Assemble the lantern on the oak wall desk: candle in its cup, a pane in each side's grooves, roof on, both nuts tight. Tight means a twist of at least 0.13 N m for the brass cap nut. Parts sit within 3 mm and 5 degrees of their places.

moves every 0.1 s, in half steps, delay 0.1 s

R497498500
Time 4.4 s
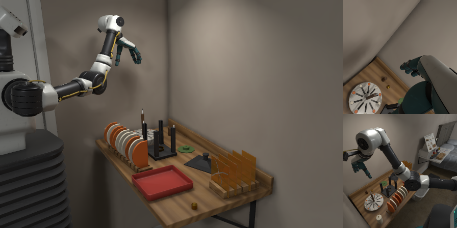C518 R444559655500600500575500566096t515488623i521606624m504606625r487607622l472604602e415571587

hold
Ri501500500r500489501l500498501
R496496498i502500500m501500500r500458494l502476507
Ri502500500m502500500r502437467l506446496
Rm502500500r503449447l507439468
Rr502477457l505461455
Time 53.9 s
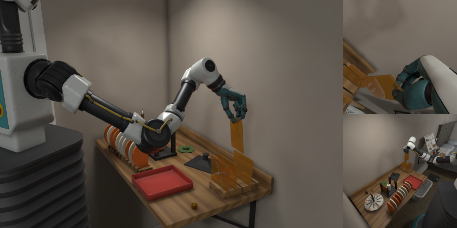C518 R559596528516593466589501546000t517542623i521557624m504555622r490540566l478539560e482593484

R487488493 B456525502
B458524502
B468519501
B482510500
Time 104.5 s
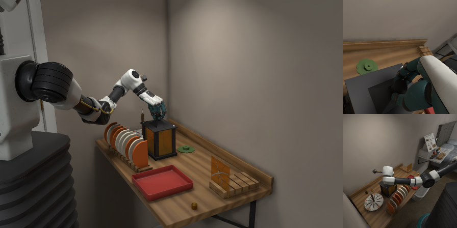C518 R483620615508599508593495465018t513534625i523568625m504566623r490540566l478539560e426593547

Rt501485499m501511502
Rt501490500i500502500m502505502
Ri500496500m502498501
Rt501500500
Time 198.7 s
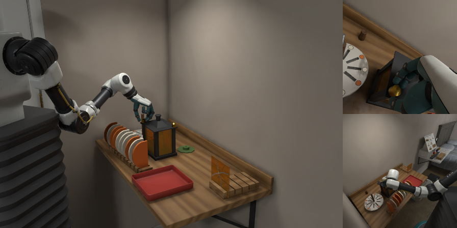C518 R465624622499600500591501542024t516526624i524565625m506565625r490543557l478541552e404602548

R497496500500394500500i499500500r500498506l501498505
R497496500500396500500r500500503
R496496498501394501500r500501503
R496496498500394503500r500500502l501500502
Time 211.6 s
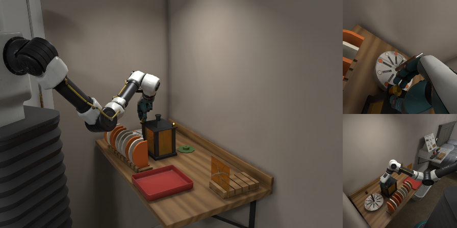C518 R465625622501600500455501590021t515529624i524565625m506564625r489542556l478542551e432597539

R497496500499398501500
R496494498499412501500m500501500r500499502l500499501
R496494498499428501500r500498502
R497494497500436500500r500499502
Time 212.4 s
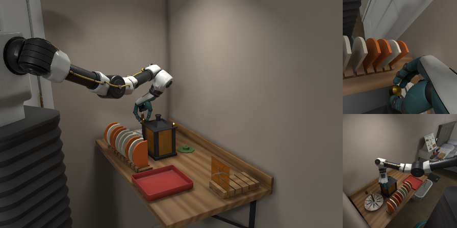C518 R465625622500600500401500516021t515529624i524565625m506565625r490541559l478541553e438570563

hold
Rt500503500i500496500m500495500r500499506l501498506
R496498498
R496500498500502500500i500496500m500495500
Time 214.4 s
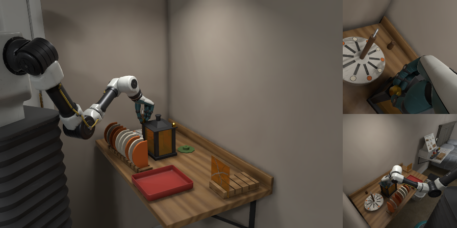C518 R465625622498600500578501562015t514531624i523562625m506561624r490541557l478541552e406604544

R496496501497606497500
R496496501497606497500
R496496501499604499500
R496496501497604500500
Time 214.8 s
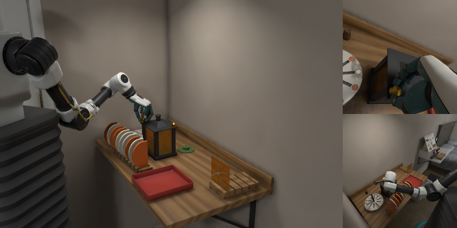C518 R465625622499600501600501501015t515531624i523562625m506561624r490542556l478542551e402599553

R496496501497606500500
R499496501497602500500
R497496500497592500500
R497494500497558500500
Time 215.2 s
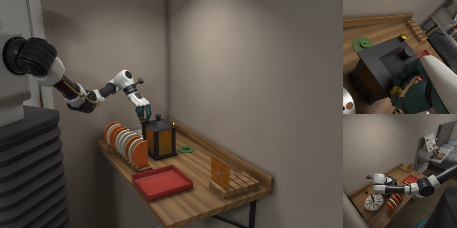C518 R465625622500600501575501434015t515531624i523562625m506561624r490542556l478542551e408585566

hold
R497494497500504500500
hold
hold
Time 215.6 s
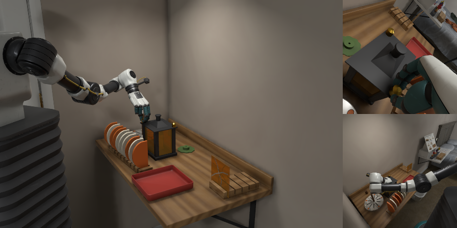C518 R465625622500600501562500422015t515531624i523562625m506561624r490542556l478542551e411578571

hold
R497494500499490501500t501505498i500497499m500498499
R497492500500474500500t499500500i500499500m500499500
R497492500500442500500t500498500i500502500m500502500
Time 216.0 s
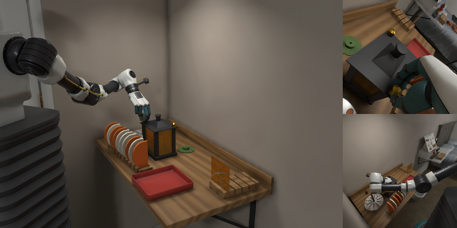C518 R465625622499600500566500425016t515531624i524562625m506561624r490542556l478542551e411579571

R497494500500412500500t500497500i500503500m500503500
R496496498500398500500
R496496498500396500500
R499496499501394499500
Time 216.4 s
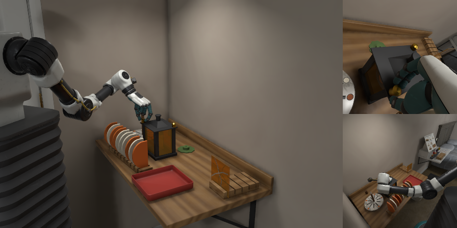C518 R465624622499600500597501477022t515528624i524565625m506564625r490542556l478542551e404592561

R499498499501394499500
R497498497500394500500
R499498499500396500500m500501500r500499502l500499501
R499498499501396499500i500501500r500498506l501498505
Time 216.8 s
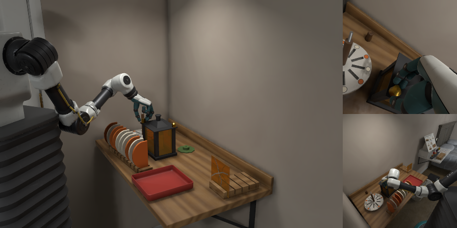C518 R465624622499600499586501551022t515528624i524565625m506564625r490542556l478542551e403602548

R497496500500396500500m500502500r500499506l500498504
R497496500500394500500l501499506
R497496500501396501500r500500502
R496496498500396503500m500500501r500500502l501499504
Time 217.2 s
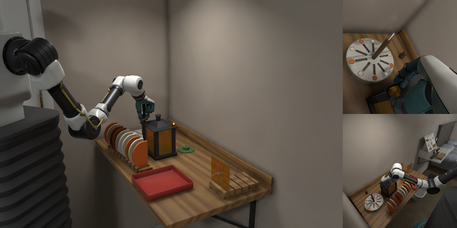C518 R465624622501600499529500596024t515528624i524566625m506566625r490541562l478540557e416605539

R497496497500394503500r500500502l500500502
R499498499500394503500r500500502l500500501
R499496499500394503500r500500502
R497496500499394501500
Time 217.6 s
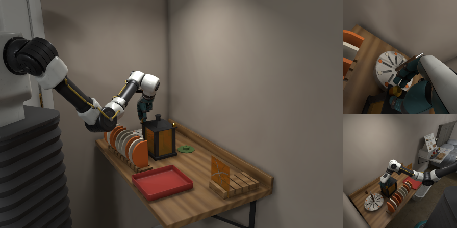C518 R465625622501600500456501590024t515528624i524566625m506566626r490540565l479539559e432597539

R499494499499398501500
R496494498500412503500
R497494497500428503500
R497496497500438500500
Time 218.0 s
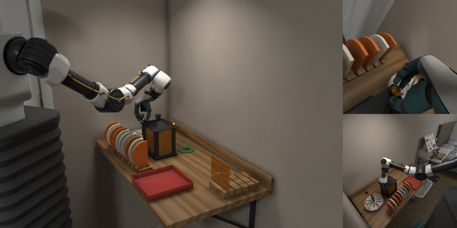C518 R465625623500600500409500542024t515528624i524566625m506566626r490540566l479539559e438582554

R497494497500454500500
R494494497499476499500
hold
hold
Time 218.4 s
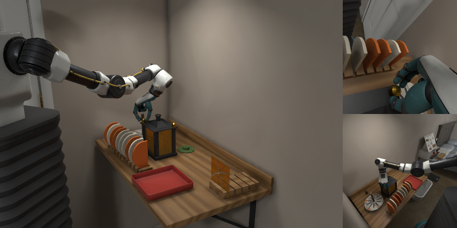C518 R465625623500600500401500516024t515527624i524566625m506566626r490540566l479539559e438570563

hold
R499498496t500505500i500495500m500494500
R499500496500502500500
R497500497501510501500i500495500
R496498498501520499500t500502500i500500499m500498499
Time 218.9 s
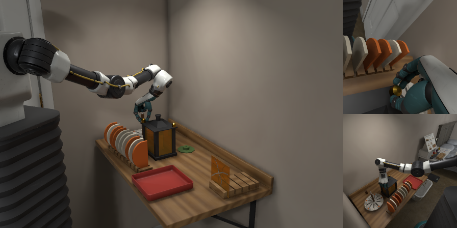C518 R465625622500600500401500517018t515530624i524563625m506562626r490540566l479539559e438570563

R499498499501542499500t500506498i499499499m500497498r500500498l500500499
R497498497500562500500t501511496i499497498m500495497r500500497l501500497
R497496497500574500500i499495499
R496496498500586500500t502510497m499494498r500500497
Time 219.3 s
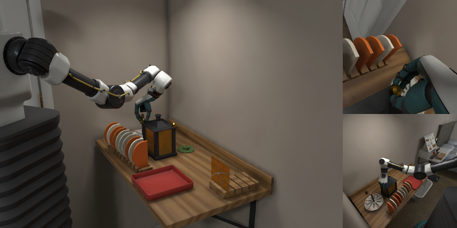C518 R466625622501600500410501544016t514531624i523562625m507562625r490540564l479539558e438581555

R496496498500598500500r500500497l500500498
R496496498501604499500l500500498
R496496498501604499500i499495499r500500497l500500498
R496496498500604500500l500501498
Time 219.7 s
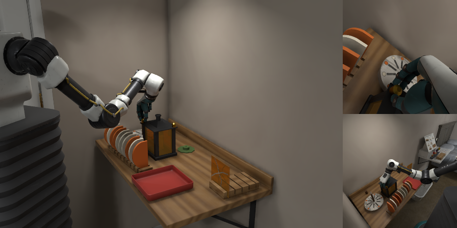C518 R465625622501600499465501594015t514532624i523562625m506561625r490540561l479539555e431599537

R497496500500606500500t503510498r500501497l500501498
R497496500501606499500
R497498500500606497500l500501498
R496498501499606499500t502510497r499501498
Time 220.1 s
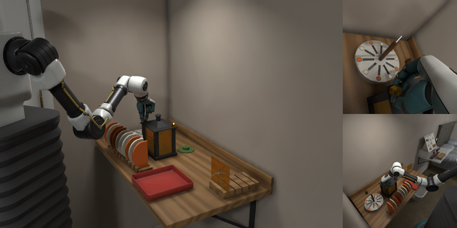C518 R465625622499600500530500595015t515531624i523562625m506561625r491541558l479540553e419604537

R496498501497606500500
R497498500497604500500
R497496500497606497500i499494498r500502499l500501499
R497496500497606497500
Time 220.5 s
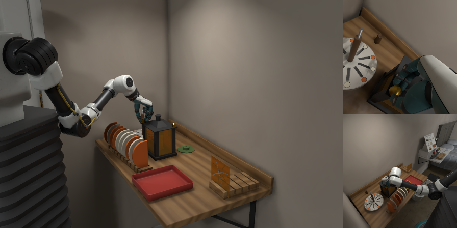C518 R465625622498600501587501549015t515531624i523562625m506560625r490542556l478541551e404603546

R496496501499606499500
R497496500497606500500
R499496501497606500500
R499496501497602500500
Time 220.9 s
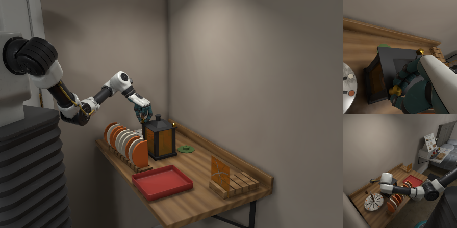C518 R465625622499600501597501474015t515531624i523562625m506560625r490543555l478542551e404594559

R497496500497594500500
R497494497497560500500
R497494497500524500500
hold
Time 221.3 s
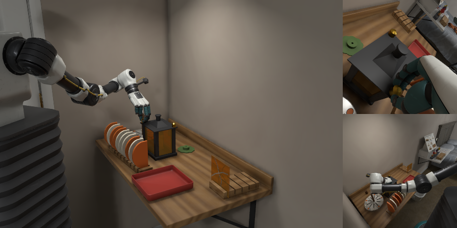C518 R465625622500600500564500423015t514531624i523561625m506560625r490543555l478542551e411578571

Rt502511497m501497499
hold
R499494499499496501500t501506498i500497499m500498499
R499492499500486500500t500501500i500499500m499500500
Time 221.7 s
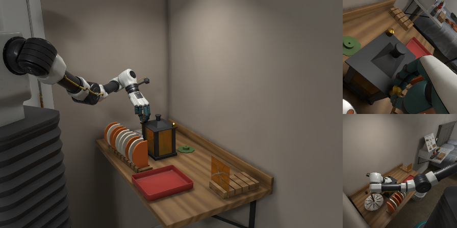C518 R465625622500600500562500422015t515531624i523561625m506560625r490543555l478542551e411578571

R499492499500462500500t500498500i500502500m499502500
R497494500500428500500t500497500i500504500m500503500
R496496498500406500500t500498500
R496496498500398500500i500502500
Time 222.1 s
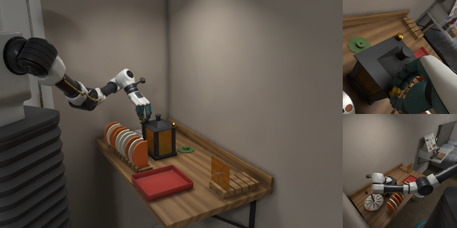C518 R465624622499600500582501442020t515528624i523563625m505562625r490543555l478542551e408586566

R496496498500394500500m500503500r500498504l500498503
R497498500501396499500l500499503
R499498499501396499500i500501500r500498507l501498506
R499498499501396499500r500500504l501499503
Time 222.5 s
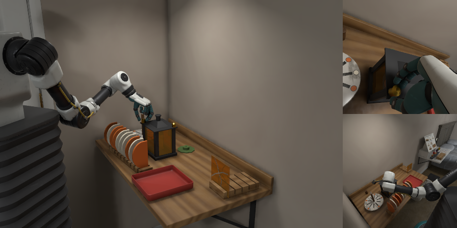C518 R465624622499600500598501522023t514527624i523565625m506566625r490541559l478541553e403601550

R497496497500394500500r500500503
R496496498500394500500m501500500r500500502l500500502
R497496500500396500500r500500502
R497498500501396501500r500500502
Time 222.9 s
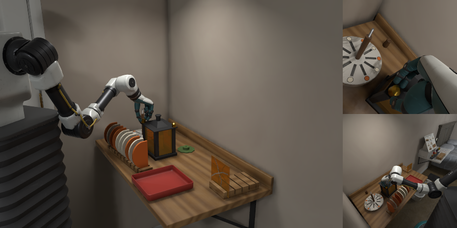C518 R465624622500600499564501577024t514527624i523566625m506566625r490541563l478540556e410605542

R497498500501396501500r500500502l500500502
R497496500500396503500
R499496499500396503500r500499501
R499496499500394503500l501499501
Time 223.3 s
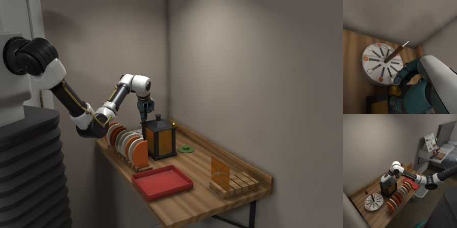C518 R465624622501600500494501600024t514527624i523566625m507566625r490541565l478540559e426602537

R499496499500394503500
R499494499499394501500
R496494498499402501500
R494494500500418503500
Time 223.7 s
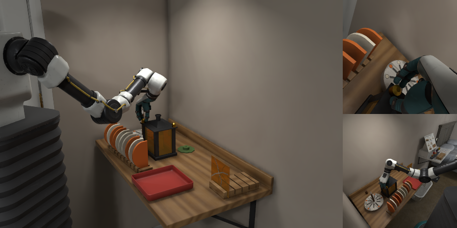C518 R466625622501600500427501568024t514527624i523566625m507566625r490540566l479539560e437589547

R496494498501432501500
R497494497500440500500
R496494496499464499500
hold
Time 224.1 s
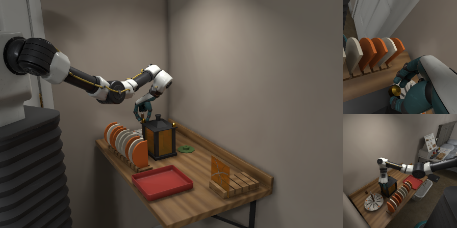C518 R465625622500600500403500522024t514527624i523566625m507566625r490540566l479539560e438573561

R497498497500498500500
hold
hold
Rt501501500m500499500
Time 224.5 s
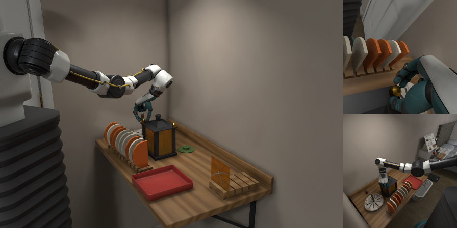C518 R465624622500600500401500516024t514527624i523566625m507566625r490540566l479539560e438570563

R496498498t501505500i500496500m500495500
R496500498501502499500
R496500498501510499500t500505500i500496500m500495500
R497498497500520500500t500501500m500499500
R497498497500542500500t500505499m499498499l500500499
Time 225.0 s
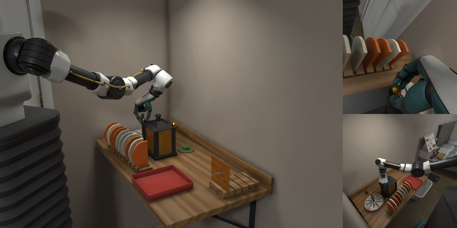C518 R465625623500600501402500521017t515530625i524563625m507562626r490540566l479539560e438574561

R497498497500562500500t501509497i499497499m499496498r500500497l500500498
R496498496500576500500t502512496i499496498m499495497l501500497
R496496498500590500500m500495498r500500497
R496496498500602500500t502511497i499494499m500494498r500500497l501501497
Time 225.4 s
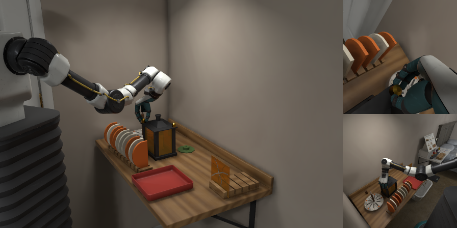C518 R466625622501600500417501556015t514532624i523562625m506561625r490540564l479539558e438585551

R494496500500604500500r500500497
R494496500501604499500r500500497l500500498
R494496500501606499500t503511497r500500497l500500498
R497496500501606499500
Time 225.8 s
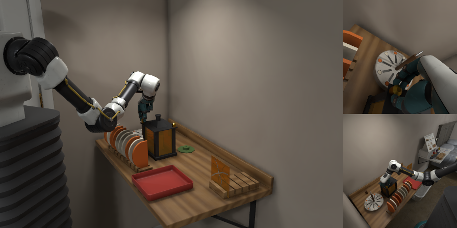C518 R465625622500600499476501597015t514532624i523562625m506561625r490540561l479540555e430599538

R497496500500606500500r500501497l500501498
R497496500499606499500
R496496501499604499500
R496496501499606499500m500495498r499501499l500501499
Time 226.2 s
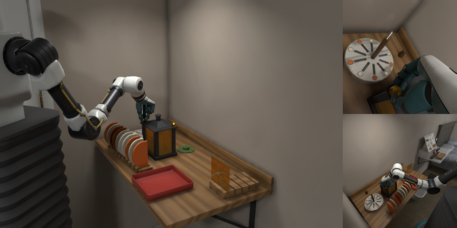C518 R465625622499600500549501587015t515531624i523562626m506560625r491541557l479540553e414605539

R497496500497606497500
R497496500497606497500
R497496500499606499500r500502499l500501499
R497496500499606499500
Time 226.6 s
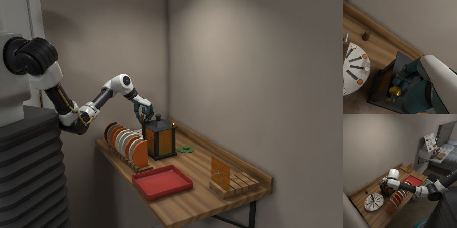C518 R465625622499600500596501529015t515531624i523562626m506560625r490541557l478541552e403601549

R499496501497606500500
R499496501497604500500
R497496500497600500500
R497494500497592500500
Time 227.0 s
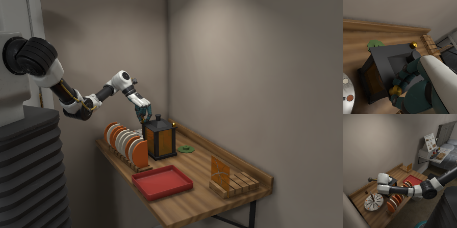C518 R465625622499600501590501456015t514531624i523562626m506560625r490543556l478542551e406590563

R499494499497560500500
hold
R497494497500504500500
hold
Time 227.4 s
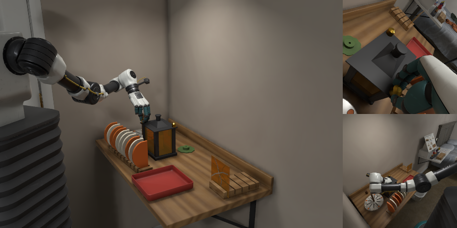C518 R465625622500600500562500422015t514531624i523562626m506561625r490543556l478542551e411578571

hold
R499492499500490500500t501506499i500497499m500498499
R499490499500474500500t499500500i500500501m500501500
R497490500500442500500t500498500i500502500m500502500
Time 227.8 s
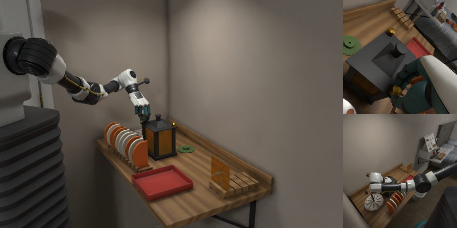C518 R465625622499600500566501425016t515530624i524562626m506560625r490543556l478542551e410580570

R497494500500412500500t500497500i500504500m500504500
R496498498500398500500
R496498498499396499500
R497496500500394497500m500502500r500499502l500499501
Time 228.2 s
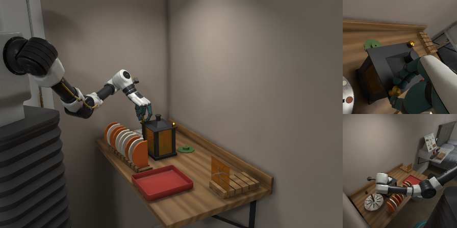C518 R465624622499600500595501467022t514528624i524565626m506564625r490543556l478542551e405592561

R499496499501394499500r500498506l501498505
R499496499500394500500r500499505l500498503
R499498499500396500500r500499503l501498505
R499498499500396500500r500500502l500499504
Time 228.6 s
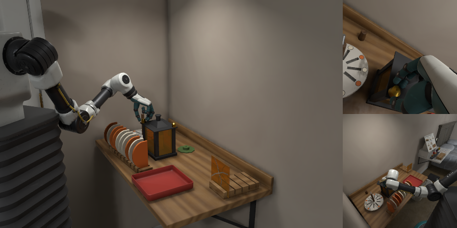C518 R465624622499600499591501541024t514527625i524566626m506566625r490541560l478540554e403602548

R496498498500396500500r500500502
R496496498501394501500r500500502l500500502
R497496500501396501500r500500502l501500502
R497496500501394501500r500500502
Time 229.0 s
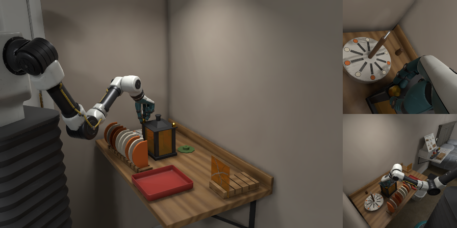C518 R465624622501600499538501592024t514527625i524566626m506566625r490541563l478539558e416605539

R497496500500394503500r500500502
R499496499500396503500
R499496499499396501500r500499501
R497496497499394501500
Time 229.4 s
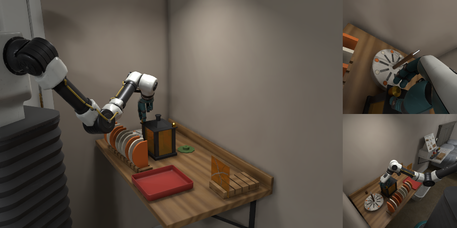C518 R465624622502600500465501594024t514527625i524566626m506566625r490541565l479539560e432598539

R497494497500398503500
R497494497500412503500
R497494500499426501500
R497496500500436500500
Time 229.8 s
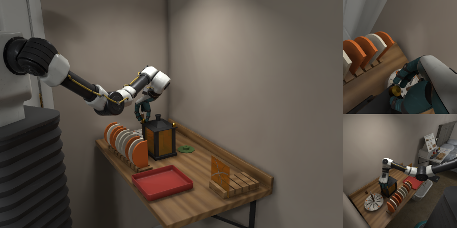C518 R465624622501600500412500548024t514527625i524566626m506566625r490540566l479539560e438583553

R496494498500454500500
R496494496
hold
hold
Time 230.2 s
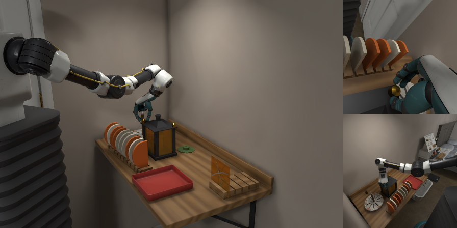C518 R465624623500600500401500517024t514527625i524566626m506566625r490540566l479539560e438570563

hold
R497500497t501506500i500494500m500495500
R497502497
R496500498500508500500t500506500m500495500
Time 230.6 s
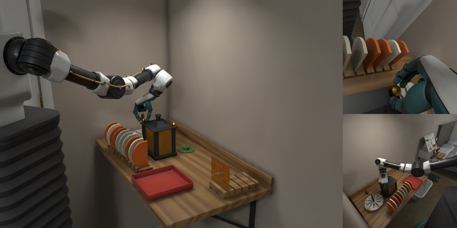C518 R465625622500600500401500517022t515528625i524565626m506565625r490540566l479539560e438571563

R496498498500520500500t500503499i500498499m500500499
R497498497500544500500t501507497i499496498m500498498r500500499l500500498
R497498497501564499500t501512496i499494498m500497498r500500497l500500497
R497496497501576499500t502512497m500496499l501500497
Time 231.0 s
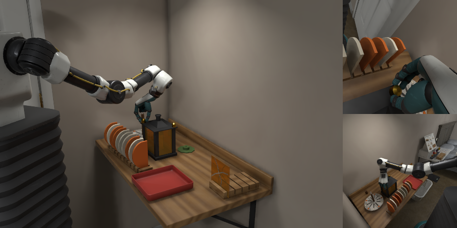C518 R465625622500600500405500533016t514531624i524561626m506562625r490540566l479539559e438577558

R496496498500588500500r500500497l501500497
R496496498500598500500t503510497r500500497
R496496498500604500500l500500498
R494498500500604500500i498493498r500500497l500500498
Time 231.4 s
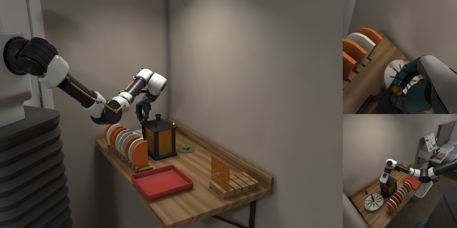C518 R466625622501600499442501582015t514532624i524561626m506562625r490540562l479539556e435593542

R496498501500606500500
R497496500500604500500r500501497l500501498
R497496500500606500500
R497496500499608499500
